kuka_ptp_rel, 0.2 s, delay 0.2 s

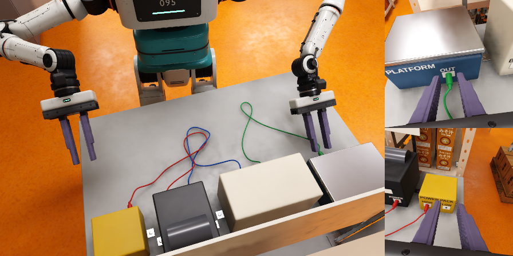R joints 68 68 -63 125 -134 62 52, 571 -256 1008, 81 14 -57, 17 -99 0, 32. L joints 90 85 -115 118 20 -42 -99, 536 437 865, 78 13 -61, 17 -99 0, 32. Torso joints 320. Base. Camera 945 11 1650, -56 3 -83, 10 99 -3

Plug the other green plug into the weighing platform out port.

R: PTP_REL {A1 0.10, A2 0.00, A3 0.05, A4 0.02, A5 0.12, A6 0.10, A7 -0.04}
L: PTP_REL {A1 3.12, A2 6.34, A3 1.37, A4 6.86, A5 4.57, A6 -3.20, A7 -5.52}
L: GRIP(60.4)
